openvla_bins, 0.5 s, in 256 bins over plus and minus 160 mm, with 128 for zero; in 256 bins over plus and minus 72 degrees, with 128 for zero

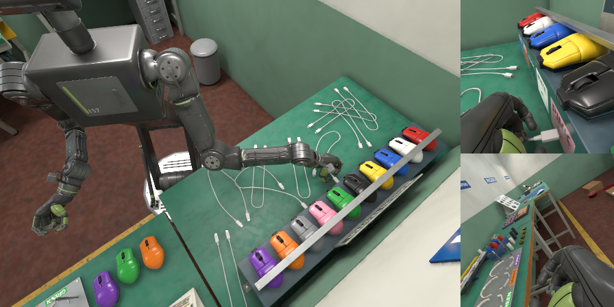R -590 270 743, 26 95 -15, -96 25 -8, 10, tips 17 29 106, 18 65 108, 7 43 74, -10 40 66, -21 40 59. L 396 94 868, 37 75 55, -79 57 -24, 12, tips 18 -28 106, 17 -66 107, 7 -43 74, -10 -41 66, -22 -39 60. Base. Camera 855, -5 -48 -87

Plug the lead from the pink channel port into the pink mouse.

128 128 128 128 128 128 26 128 128 128 128 128 128 128 128 128 128 128 128 128 128 128 128 127 126 128 128 128 9 128 127 128 128 132 128 128 128 128 128 128 128 128 128 128 128 128 128
